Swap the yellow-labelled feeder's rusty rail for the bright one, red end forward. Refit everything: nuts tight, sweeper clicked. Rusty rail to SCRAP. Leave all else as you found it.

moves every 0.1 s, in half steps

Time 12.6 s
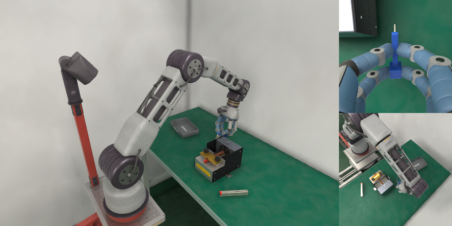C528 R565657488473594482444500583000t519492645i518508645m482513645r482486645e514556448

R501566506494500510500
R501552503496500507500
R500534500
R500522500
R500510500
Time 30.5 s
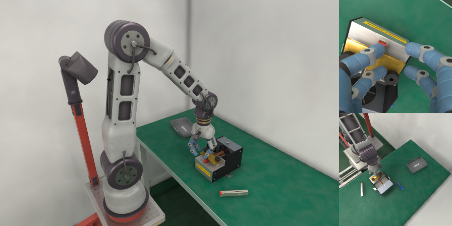C528 R531650445500600500412500547027t518479646i518521647m482519646r482476647e469524410

R502500530m500500501
R518500535m500503501
R511500538r500509499
R517502518m500502500r500511498
R529502492r500512498
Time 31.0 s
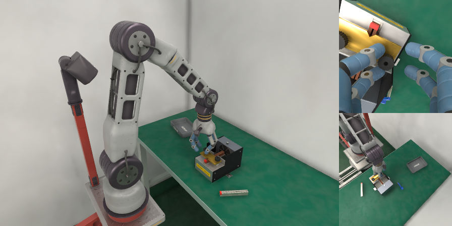C528 R535650451500600500412500547027t518479646i518521647m482521647r482478647e472525414

R519500474r500508498
R499498471500504500500r500501500
R487498483500528500500r500497500
R489502498500554500500r500496501
R491502506500568500500
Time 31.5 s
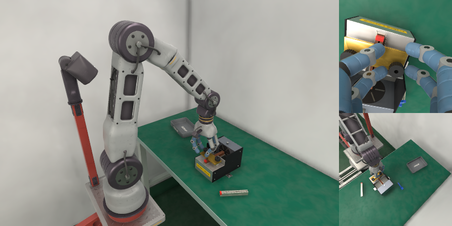C528 R535650447500600500426500567027t518479646i518521647m482521647r482479646e472525412

R493500507500566500500
R495498504500544500500
hold
hold
hold
Rt500502500i500498500m500493500r500507500
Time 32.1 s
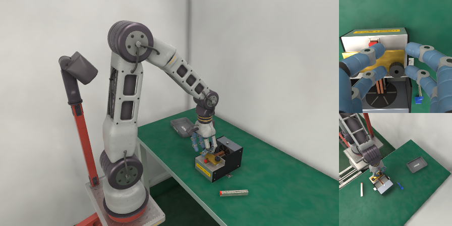C528 R534650448500600500446500584027t518479646i518521647m482521647r482479647e471525412

hold
Rr500506500
Rm500493499r500504499
Rm500490498r500507498
Rm500486497r500509498
Rm500484495r500512497
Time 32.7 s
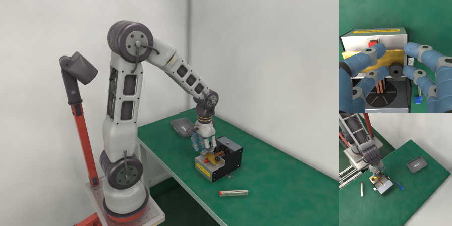C528 R534649448500600500445500584023t518481646i518519647m482517648r482483648e471525412

Rm500482494r500513496
R500502500m500480492r500515495
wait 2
R498500506499548502500
R497498512499590502500
R498498511500574500500
R499498502500524500500
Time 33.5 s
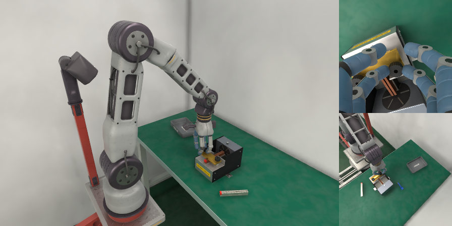C528 R533649450500600500483500599023t518481646i518519647m482517648r482483648e471525413

R503498492500458500500
R506498487500410500500
R510500485501386498500
R514500485501380498500
R515498488500378500500
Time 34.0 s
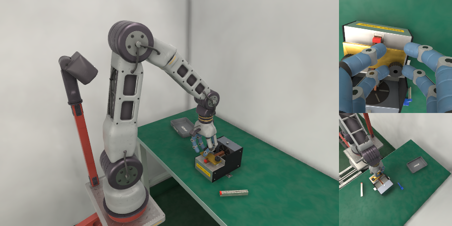C528 R535649447500600501423500563023t518481646i518519647m482516648r482483648e471525412

R517498492500378500500
R519500496500380500500
R517500499499388497500
R512496500499426497500
R504490500
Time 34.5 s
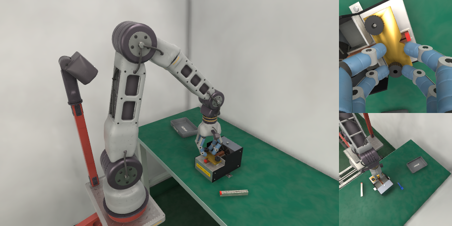C528 R539649446500600500403500474023t518481646i518519647m482516648r482483648e474525413

Rm500498498r500504498
Rm500497497r500506496
Rm500496496r500509494
Rm500492496r500512493
R500498500m500489496r500513494
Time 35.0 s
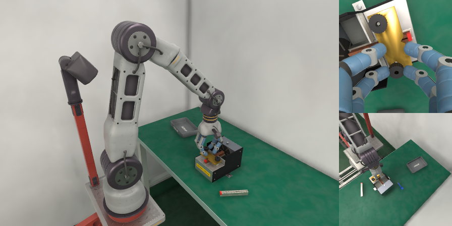C528 R539648446500600500404500472023t518481646i518519647m482519646r482484645e473525412

R500492500m500485496r500514496
R501484503
R498474511500508500500
R497466524500518500500
R492470550500534500500
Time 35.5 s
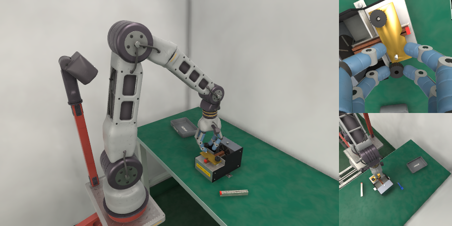C528 R539643448500600500403500478023t518481646i518519647m482518647r482484646e471525412

R489480573500548500500
R486498589500562500500
R485512590500568500500
R487534584501572503500
R489550573502572501500
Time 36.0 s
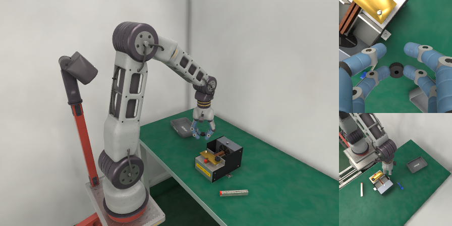C528 R536642467501600499403501524023t518481646i518519647m482518647r482484646e475527420

R491570558500572500500
R492580542500570500500
R496586526500562500500
R498580515500550500500
R497566508500534500500
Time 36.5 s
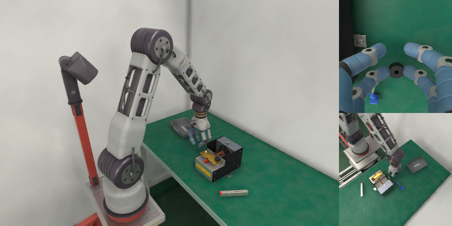C528 R534663479500600498436501577023t518481646i518519647m482518647r482484646e486533434

R499550502501520498500
R500534500501510498500
R500522500
R500510500
hold
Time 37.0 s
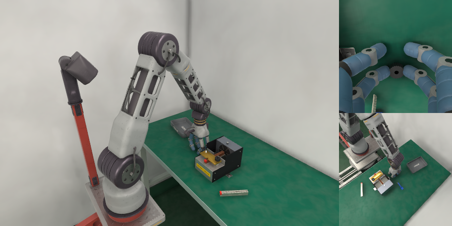C528 R534672480500600498444501583023t518481646i518519647m482518647r482484646e490536438

hold
Rm500498500r500501500
Rm500499500r500501500
Rt500499500i500501500m500501500r500499500
hold
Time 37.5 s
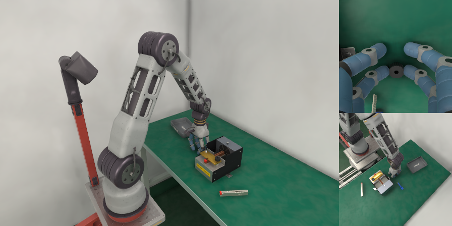C528 R534672480500600499444501583023t518481646i518520647m482519647r482483647e490536438

Rt500498500i500502500m500501499r500500499
Rt500498500i500502500m500501500r500499500
Rt500497500i500503500m500503500r500498500
R500496500t500499500i500502500m500502500r500498500
R500480500500502500500m500502500r500498500
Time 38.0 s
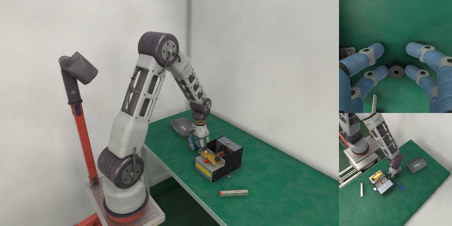C528 R534672479500600498444501583029t518477646i518523647m482522647r482481646e490536438

R500458500500506500500m500502500r500497500
R502434497500520500500r500497500
R503420492502534501500t500499500
R504410483502550501500
R507410471500562500500m500500499r500499500
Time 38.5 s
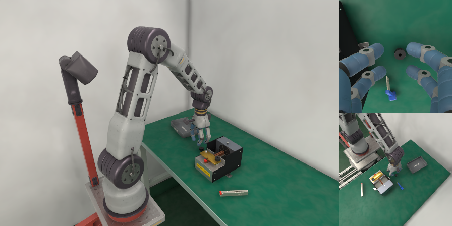C528 R534655478500600499464500593030t518477646i518523647m482524647r482478646e481530429

R512422455500568500500
R516440441499568502500
R520464427499566502500
R523482420500566500500
R523492411500568500500
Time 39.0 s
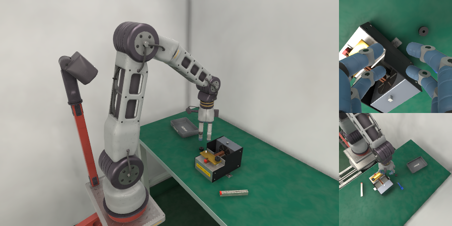C528 R539641462499600500523500597030t518477646i518523647m482523646r482477646e474526417

R523496408500566500500
R522502412498558499500
R520508423498548499500
R516516441498534499500
R510522459498522499500
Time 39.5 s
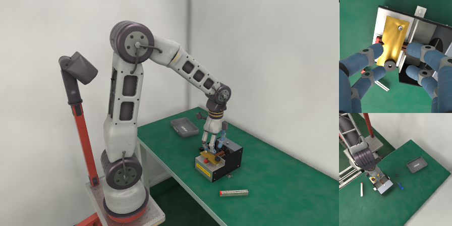C528 R544642441500600501565500576030t518477646i518523647m482523646r482477646e472525410

R506518480498512499500
R503508492
R500502500500500500500
hold
hold
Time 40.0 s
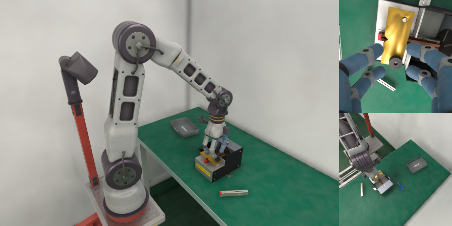C528 R544645439500600500569500572030t518477646i518523647m482523646r482477646e474525410

R500516500
R500532500498500499500
R500534500
R500522500
R500512500
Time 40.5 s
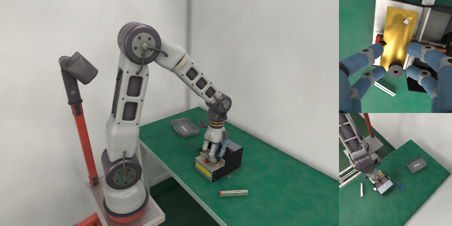C528 R544651439500600500569500572030t518477646i518523647m482523646r482477646e477526412

hold
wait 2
Rt500504500i500497500m500491500r500508500
hold
Ri500497500
Rm500495500r500506500
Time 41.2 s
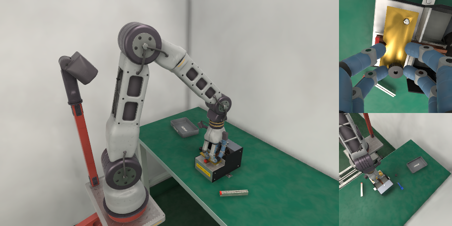C528 R544651439500600500569500572024t518481646i518520647m482518647r482482647e477526412

Rm500492499r500509499
Rm500488498r500512498
Rm500486497r500514496
Rm500483495r500516494
Rm500481493r500518492
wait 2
R497502493500452500500
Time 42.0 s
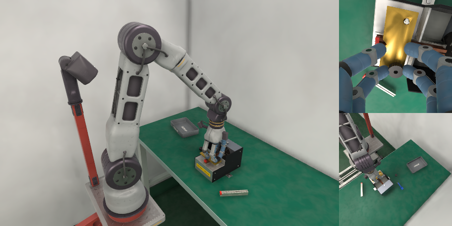C528 R544651439500600500569500572023t518481646i518520647m482517648r482483648e477526412

R492500486500404500500
R492500483500380500500
R496500483499386502500
R500500488499424502500m500496497r500504498
Rm500494495r500507497
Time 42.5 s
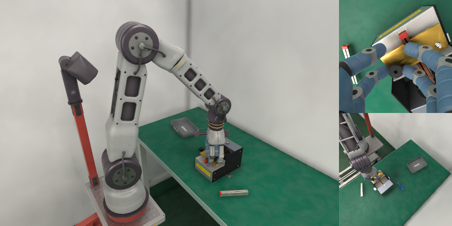C528 R543651435500600500492500600023t518481646i518520647m482517648r482483648e476526410

R500500500500494500500r500509496
R500500500m500490494r500512495
Rm500487494r500514494
R501500498m500489496r500512496
R502498489m500496499r500504499
